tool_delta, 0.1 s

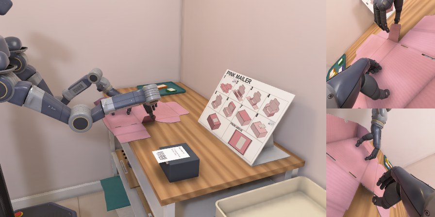R -68 507 1188, 18 91 38, -37 -30 88, 29, tips 15 13 124, 21 59 126, 4 55 126, -12 59 122, -28 63 109. L -234 551 1294, 0 100 0, -99 0 -16, 65, tips 15 -10 125, 21 -91 126, 4 -89 125, -12 -92 122, -27 -92 108. Base. Camera 1419, 0 38 93, 100 0 0

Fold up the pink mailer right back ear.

R499500501500500500495t500500500i500494500m500496499r500495500l500494500 L500503514498500500508t500506500i500500499m500498501l500499499 B500500500
